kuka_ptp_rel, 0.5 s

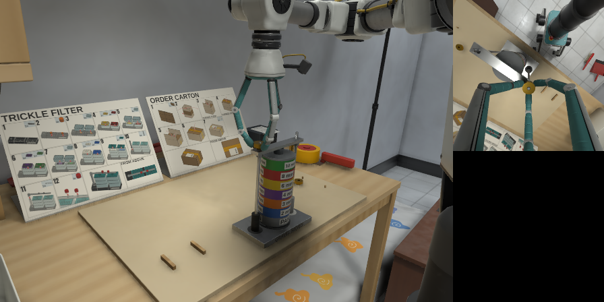R joints 77 71 -76 127 -93 94 169, 347 -251 1073, 0 0 -100, 40 92 0, 24, tips 0 -18 199, 17 10 199, -16 9 199. Torso joints 483. Base. Camera 204 441 1301, 29 -90 -33, -95 -31 2

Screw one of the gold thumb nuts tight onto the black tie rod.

PTP_REL {A1 2.03, A2 0.18, A3 -2.25, A4 -0.04, A5 0.46, A6 -0.69, A7 -39.07}
GRIP(31.9)
SET_thumb({thumb_x 0.0, thumb_y -8.1, thumb_z 1.1})
SET_index({index_x 9.7, index_y 4.2, index_z 2.2})
SET_middle({middle_x -9.6, middle_y 6.5, middle_z 2.7})
